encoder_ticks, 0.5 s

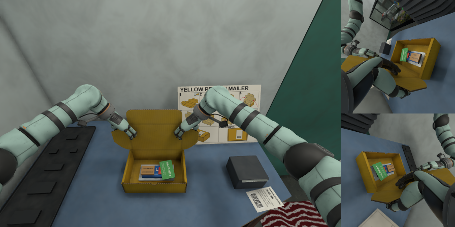R joints 66 31 -47 66 115 -89 -51, 566 -65 975, 26 0 -96, -33 94 -9, 46, tips 12 9 104, 17 68 106, 4 68 105. L joints 63 45 -47 68 127 -92 -62, 565 187 976, 26 0 -96, 34 94 9, 47, tips 12 -9 104, 18 -68 105, 5 -69 105. Torso joints 309. Base. Head 0 35. Camera 116 1 1450, 78 0 -63, 0 -100 0
2802,2396,1516,2798,3362,1037,1463,46,12,9,104,17,68,106,4,68,105,2759,2562,1512,2820,3494,998,1346,47,12,-9,104,18,-68,105,5,-69,105,309,0,0,2048,2049,2447

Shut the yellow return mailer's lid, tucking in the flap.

2746,2446,1518,2942,3232,1184,1657,46,14,10,104,17,69,105,4,68,105,2693,2618,1531,2958,3386,1172,1505,45,13,-11,104,17,-69,105,4,-69,106,308,0,0,2048,2049,2447
